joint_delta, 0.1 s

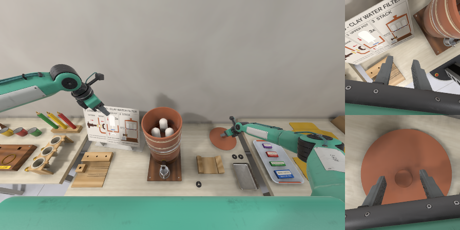R joints 57 46 -99 57 96 -28 -18, 663 -444 79, 33 16 -93, 42 -91 0, 64. L joints 104 70 -102 119 90 -76 4, 530 336 497, 20 -12 -97, -69 -72 -5, 36. Torso joints 838. Base. Head 0 48. Camera 135 0 907, 67 0 -75, 0 -100 0

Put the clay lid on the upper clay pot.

R471475521453521508459500 L500501500501500500500500 B500500500
